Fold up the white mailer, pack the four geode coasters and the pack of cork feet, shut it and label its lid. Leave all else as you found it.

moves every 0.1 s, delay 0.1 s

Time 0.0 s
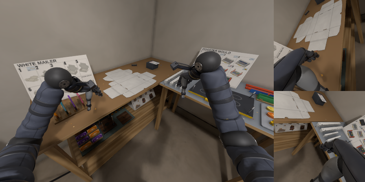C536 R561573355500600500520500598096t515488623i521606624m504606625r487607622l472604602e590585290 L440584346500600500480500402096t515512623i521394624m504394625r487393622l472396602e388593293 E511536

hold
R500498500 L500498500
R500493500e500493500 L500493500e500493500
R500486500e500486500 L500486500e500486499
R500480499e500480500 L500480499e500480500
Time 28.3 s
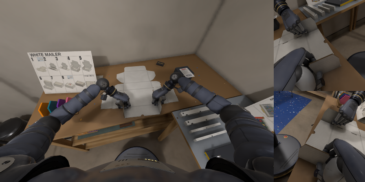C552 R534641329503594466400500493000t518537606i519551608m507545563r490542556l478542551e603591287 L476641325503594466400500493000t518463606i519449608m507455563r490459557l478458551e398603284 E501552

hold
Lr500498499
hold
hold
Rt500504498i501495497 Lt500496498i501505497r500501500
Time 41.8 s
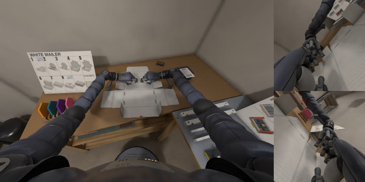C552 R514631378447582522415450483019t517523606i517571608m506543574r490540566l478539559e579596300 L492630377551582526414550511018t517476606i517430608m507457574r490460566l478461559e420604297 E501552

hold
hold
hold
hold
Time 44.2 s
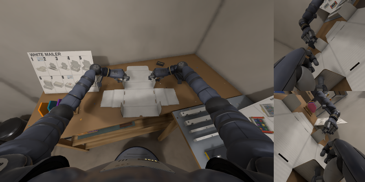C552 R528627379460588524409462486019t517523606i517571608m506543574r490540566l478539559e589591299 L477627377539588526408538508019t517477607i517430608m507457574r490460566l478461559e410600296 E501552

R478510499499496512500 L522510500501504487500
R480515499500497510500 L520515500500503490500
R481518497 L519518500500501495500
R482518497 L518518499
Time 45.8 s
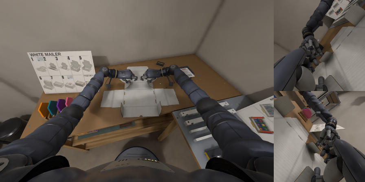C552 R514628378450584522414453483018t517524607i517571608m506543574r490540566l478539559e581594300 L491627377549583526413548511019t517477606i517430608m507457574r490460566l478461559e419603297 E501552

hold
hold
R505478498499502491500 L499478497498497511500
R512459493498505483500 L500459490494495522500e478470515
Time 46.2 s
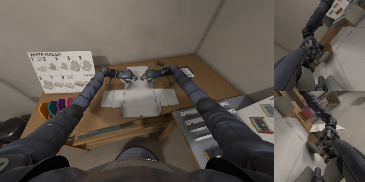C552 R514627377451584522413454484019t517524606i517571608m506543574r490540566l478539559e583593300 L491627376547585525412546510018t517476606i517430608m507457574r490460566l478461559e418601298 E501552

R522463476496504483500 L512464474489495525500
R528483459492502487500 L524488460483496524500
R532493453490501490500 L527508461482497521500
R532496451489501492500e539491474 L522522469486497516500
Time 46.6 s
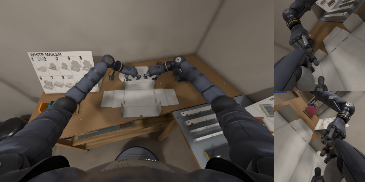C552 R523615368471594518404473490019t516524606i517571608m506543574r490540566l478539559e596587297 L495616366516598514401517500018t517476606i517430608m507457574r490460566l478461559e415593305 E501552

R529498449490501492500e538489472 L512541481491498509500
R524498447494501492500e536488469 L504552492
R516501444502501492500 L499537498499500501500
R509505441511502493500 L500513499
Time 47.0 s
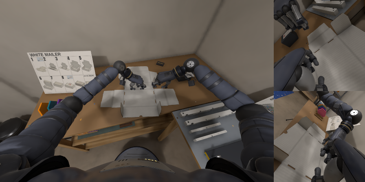C552 R535614346484598507401484495019t516524606i517571608m506543574r490540566l478539559e612582284 L500632357500600500400500496018t517476606i517430608m507457574r490460566l478461559e420595304 E501552

R502510438520502493500
R495510440523501494500
R493505460516499497500 L500499500
R496501486
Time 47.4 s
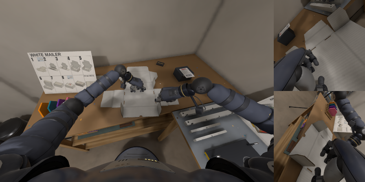C552 R537618321495595532400496496019t516524606i517571608m506543574r490540566l478539559e627577263 L500635357500600500400500496018t517476606i517430608m507457574r490460566l478461559e421597304 E501552

hold
hold
hold
hold
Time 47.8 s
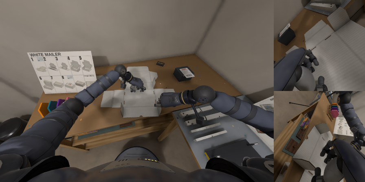C552 R536618318496593537400497495019t516524606i517571608m506543574r490540566l478539559e628576260 L500636356500600500400500496018t517476606i517430608m507457574r490460566l478461559e421597303 E501552

Lt500501501i500499502m500500501
Lt500506509i500491511m499499512
Lt502518517i501478517m498490532
Lt500527516i504472513m499461546
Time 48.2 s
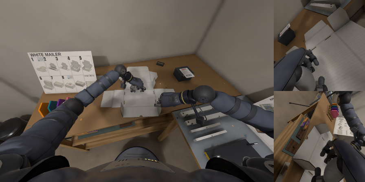C552 R536618318495593537400497495019t516524606i517571608m506543574r490540566l478539559e628576260 L500635357500600500400500496022t517478609i517427613m506457578r490460566l478461559e421597303 E501552

Lt500528507i507477504m501441536
Lt497517499m502457516
Lt497508498i503496499m501475501
Lm500489499
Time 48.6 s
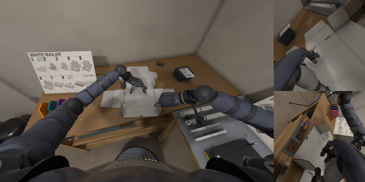C552 R536618318495593537400497495019t516524606i517571608m506543574r490540566l478539559e628576260 L500635357500600500400500496096t516511623i523395625m506402626r490460566l478461559e421597303 E501552

Lm500493500
R500506501 L500504500t500497501i500501500m500502500
R499518503500501500500 L500511500500501500500t500488503i500505502m500509501r500500499l501500499
R499527505 L501517500t500494502i500501501m500502500r499500500l501500500
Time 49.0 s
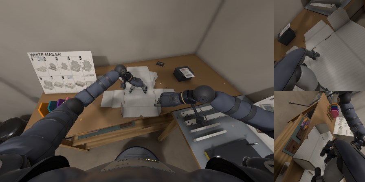C552 R536620318495593537400497495019t516524606i517571608m506543574r490540566l478539559e628577260 L500637357500600500400500496096t515510624i524396625m506397625r490460566l478461559e421597303 E501552

R500529506 L501519500t500501500i500501501m500499500r500500501
R500522505 L501514500r500500501
R500511502 L499510499
L499510499m500497501
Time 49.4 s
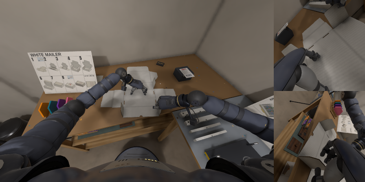C552 R536630320496593537400497496019t516524606i517571608m506543574r490540566l478539559e626581261 L501641357501600501400501497093t515507625i524398625m506400625r490460566l479461559e422599303 E501552

Lm500496501
Lt501502500m500495501
hold
Lm500494501
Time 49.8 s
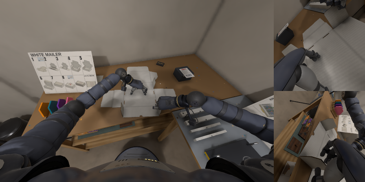C551 R536630321496593537400497496019t516524606i517571608m506543574r490540566l478539559e626581261 L501641357502600501400502497094t515508624i524398625m506401625r490460566l479461559e422599303 E501552

R501501503 Lm500493501
hold
Lm500492501
hold
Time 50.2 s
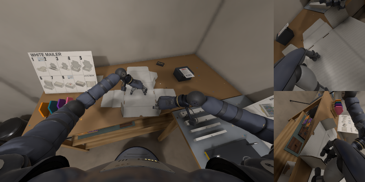C551 R536630321496593537400497496019t516524606i517571608m506543574r490540566l478539559e626581261 L501641357502600501400502497095t515509624i524398625m506400625r490460566l479461559e422599303 E501552

Lm500491500
Rt501504500i500496500
Ri501495500 Lm500491500
Rt501504500i501495500 Lm500490500
Ri500495500
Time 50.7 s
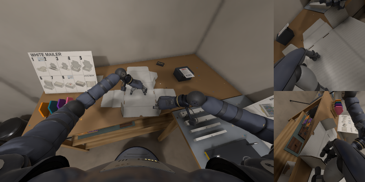C551 R536630321496593537400497496014t517526606i517568608m506543574r490540566l478539559e626581261 L501641358502600501400502497095t515509624i524398625m507399625r490460566l479461559e422599302 E501552

Ri500495500 Lm499490500
Rt500502500i500495500
Rt500503500i501495500
Rt500504500i501495500
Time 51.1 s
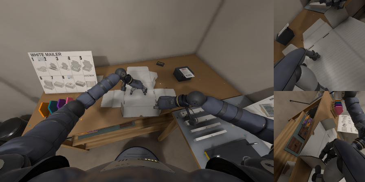C551 R536630321496593537400497496008t518529606i518561608m506543574r490540566l478539559e626581261 L501641357502600501400502497096t515509624i524398625m506395625r490460566l479461559e422599302 E501552

Rt500504500i501495500
Rt500503500i500495500 Lm500495500
Rt500503500i500495500 Lt501500500m500496500
Rt500503500i500495499
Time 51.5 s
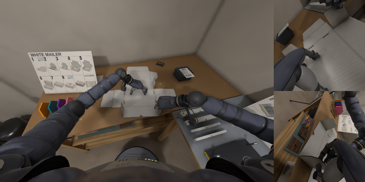C552 R536630321496593537400497496001t518534606i519556608m506543574r490540566l478539559e626581261 L501641357502600501400502497096t515509624i524398625m506395625r490460566l479461559e422599302 E501552

Rt500503500 Lt501499500m500497500
Rt500504500
Rt501502498i501497498 Lt502498500m500498500
Rt501508494i502491494m500500498r500501498l501500498 Lt502497500
Rt502514490i503485489m500500497r500500497 Lt502495501m500499501
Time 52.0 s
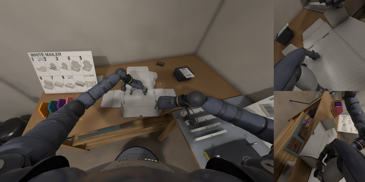C552 R536630321496593537400497496000t518537606i519552608m506543574r490540566l478539559e626581261 L501641357502600501400502497096t515509623i524398625m506395625r490460566l479461559e422599303 E501552

Rt502516491i504484489m500500497r500500497l501501497 Lm500500501
Rt502516491m500500497r500500497 Lm500501501
Ri504484488m500500497r500500497l501500498
Rm500500497r500500497l500500498 Lm500502502
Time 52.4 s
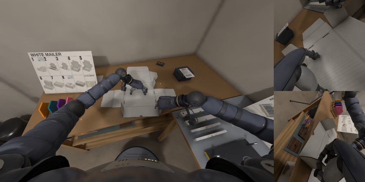C552 R536630321495593537400497496000t518537606i519551608m507543570r490540562l479540556e626581261 L501641357502600501400502497096t515509623i524398625m506394625r490460566l479461559e422599303 E501552

Rt502516490m500500497r500500497l500500498
Lt501496501m500503502
R500501501m500500497r500501497l500501498
R499500502498501500500 Lm500504501
R499498507490501499500
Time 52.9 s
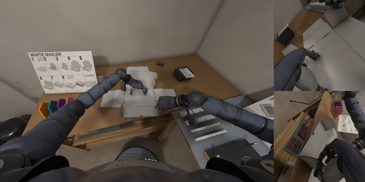C552 R536630321496593537400497496000t518537606i519551608m507543565r490541558l479540553e626581261 L501641357502600501400502497096t515508623i524398625m506395625r490460566l479461559e422599303 E501552

R500495513482501499500m500501498r500501499l500501499 Lm500504501
R500494517477500499500
R500494519476500499500 Lm501505502
R499496520477500499500m500501499r499501499l500500499 L498509500
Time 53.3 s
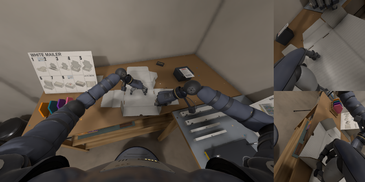C551 R536628325496599511400497497000t518537606i519551608m507544563r490542557l478542552e622583270 L501641358502600501400502497096t515509623i524398625m506396625r490460566l479461559e422599303 E501552

R499497520477500499500
R499498520476500499500 Lm501506501
R499500519478500499500
R500501513486500499500 Lt500497500m501507501
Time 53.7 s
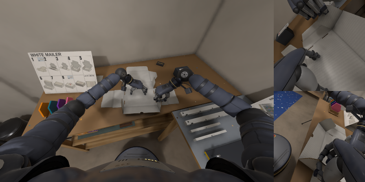C551 R535627330497597477400496498000t518537606i519551608m507545562r490542556l478542551e612586283 L501641358502600501400502497096t516508624i524398625m506396625r490460566l479461559e422599303 E501552

hold
Lm501508502
hold
hold
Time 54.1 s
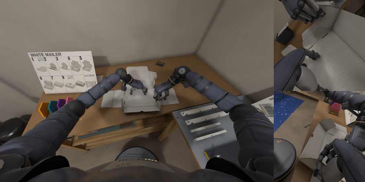C551 R535627332497595469400496498000t518537606i519551608m507545562r490542556l478542551e607586288 L501641358502600501400502497095t516507623i524398625m506396625r490460566l479461559e422599303 E501552

Rt501513493i503487491 Lm501509502
Rt500504498i501495497
Rt500499500i500501500 Lm502510501
Rt500498500i500502500
Rt500496501i500504500
Rt500494500i499508500m500499502r500499501l500499501 L498510498499501502500m501510501
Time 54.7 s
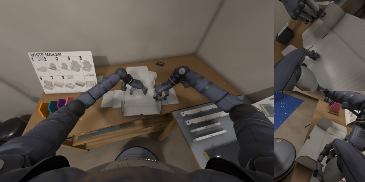C552 R535627332497595469400497498000t518536606i519553608m507545562r490542556l478542551e607586288 L501641358502600501400502497095t516507623i524398625m507396625r490460566l479461559e422599303 E501552

Rt499486500i498516500m500499506r500497503 Lt499497501
Rt499490501i498515500r500499506l501498505 Lm501510502
Rm500500506r500499505l501499504
Rt499499500m499500506 Lt499497500
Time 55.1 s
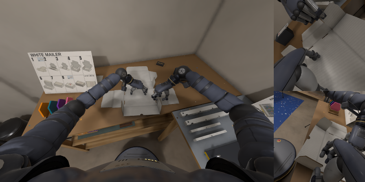C552 R535627332497595469400497498019t517523607i517570608m507544569r490540561l478539555e607586288 L501641358502600501400502497095t516508624i524398625m506398625r490460566l479461559e422599303 E501552

Rr500500502l500500502
Rm500500503r500500502
R501497502r500500502l500500502 Lm501509501
R507481507501500500500r500500502e504490503
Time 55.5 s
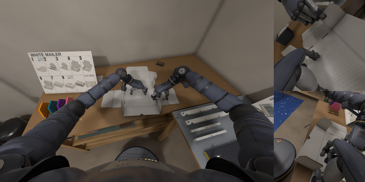C552 R535627332497595469400497498019t517523606i517571608m506544573r490540563l478539557e607586288 L501641358502600501400502497095t516507623i524398625m507398625r490460566l479461559e422599303 E501552

R515468514503501500500r500500502l501500502e508482504
R531479520507501502500e513485496 Lt498496501
R546499522511500503500e517492486
R554512523513500504500l500500501e518496481
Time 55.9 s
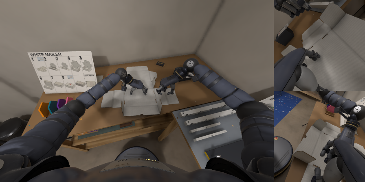C552 R548619339495598479400495499019t517523606i517571608m506544574r490540566l479539559e613580286 L501641357502600501400502497095t515507624i524398625m506398625r490460566l479461559e423599303 E501552

R554516523513501503500 Lt499497500
R549520522512501503500
R542528521511500502500
R529541517507500500500 Lt499496501
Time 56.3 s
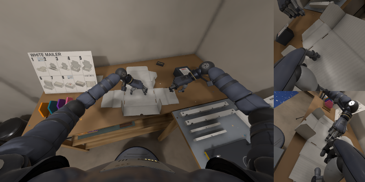C552 R567626348490599495400490498019t517523606i517571608m506544574r490540566l478539560e617580280 L501641358502600501400502497095t515507623i524398625m506398625r490460566l479461559e422599303 E501552

R515549513 Lt499497501m500508502
R505535507501500498500
hold
hold
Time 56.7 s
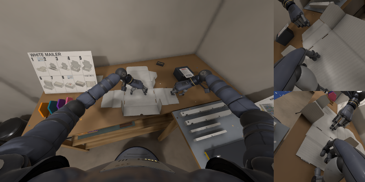C552 R574641352491600500400491498019t517523606i517571608m506544574r490540566l478539560e614585280 L501641357502600501400502497095t515508624i524398625m506399625r490460566l479461559e422599302 E501552

Lt499497500m501507502
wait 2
L497510499m501506501
R499501502
hold
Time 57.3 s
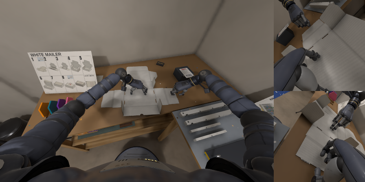C552 R574641352492600500400492498019t517523606i517571608m506544574r490540566l478539560e614585281 L501641357502600501400502497094t515507623i524398625m506398626r490460566l479461559e422599303 E501552

hold
hold
R499503505499498502500 Lm500506501
R498505508499497504500
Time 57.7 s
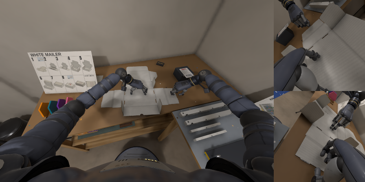C552 R573641353492600500400492498019t517523606i517571608m506544574r490540566l478539560e614585281 L501641358502600501400502497094t515507623i524398625m506398625r490460566l479461559e422599303 E501552

R497510507 Lt500498500
R497514503500500502500
R494511500 Lt500497501
R491504500 Lt500498501
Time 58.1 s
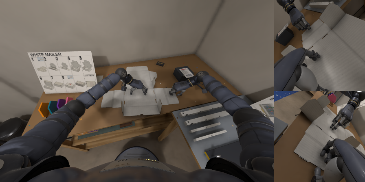C552 R572645354487599499401487496019t516523606i517571608m506544574r490540566l478539560e610587284 L501641357502600501400502498094t515507623i524398625m506398625r490460566l479461559e422599303 E501552

R490502500
R491500501 Lt500497501
R491495501t501502500 Lt500497500m501505502
R492488501500499502500 Lt501497500
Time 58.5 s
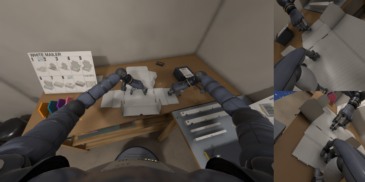C551 R569645354488599499401488496021t517521607i517571608m506544574r490540566l478539560e609588284 L501641357502600501400502498093t515507624i524398625m506401625r490460566l479461559e422599303 E501552

R493481501499499508500e503495500 L496510499m500502502
R492477501499500515500t499505498 Lm500501502
R492477501499500519500t499503499 Lm500500501
R493480500498500520500t499500500 Lm500500501
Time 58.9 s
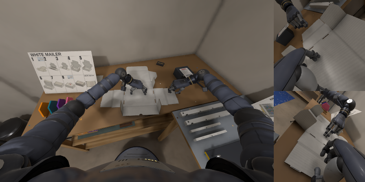C552 R565635354470595499405470495018t517524606i517571608m506544574r490540566l478539560e611588283 L501640357502600501400502498091t515505624i524398625m507400626r490460566l479461559e422599303 E501552

R500492501499500511500t500499500 L499510499
R508504502500500499500 Lm500500501
R516510502500500493500 Lm500499501
R521512502500500492500
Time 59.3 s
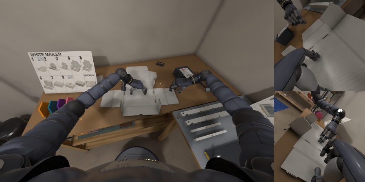C552 R566633354464593498407463495019t517524606i517571608m506544574r490540566l478539560e610588283 L501640357502600501400502498091t515505624i524398625m507400626r490460566l479461559e422599303 E501552

R518518502500500493500 Lt502499500m500498500
R510523502500500494500
R503519501 Lm500497500
R498509501 Lt502500500
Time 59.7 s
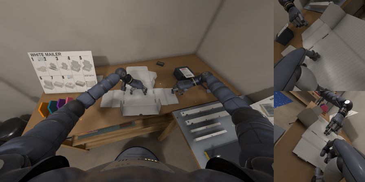C552 R573641354472596498404472496019t517523606i517571608m506544574r490540566l478539560e609588284 L501641357502600501400502498091t515505624i524398625m507400625r490460566l479461559e422599303 E501552

R489503500 L499510499m499497501
R482499500 Lm499496501
R483490500e503497498
R487481501e506492498 Lm499495501
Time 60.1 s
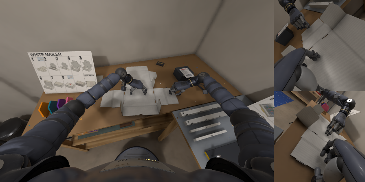C552 R567641354473596498404473495019t517523606i517571608m506544574r490540566l478539560e609589284 L501641357502600501400502498092t515505623i524398625m507400625r490460566l479461559e422599303 E501552

R486476501500500501500
R482476500500500502500
R479479500500500504500 Lm499494500
R479484500499500506500 Lt503500500
